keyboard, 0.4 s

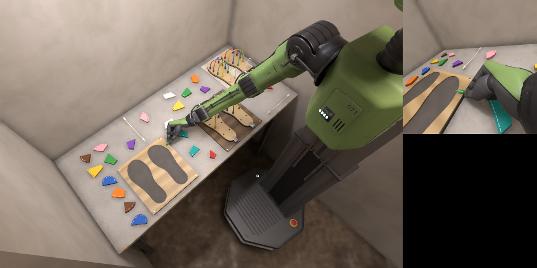R -145 1086 577, -38 64 -67, -85 5 53, 0, tips 15 40 125, 17 51 126, 6 44 64, -10 41 57. Base. Camera 1105, 1 87 49, 100 -1 0

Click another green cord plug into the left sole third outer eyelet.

> d1 f1 w2 thumb -1 -5 2 index -1 5 2 middle 0 1 1 ring 0 2 0
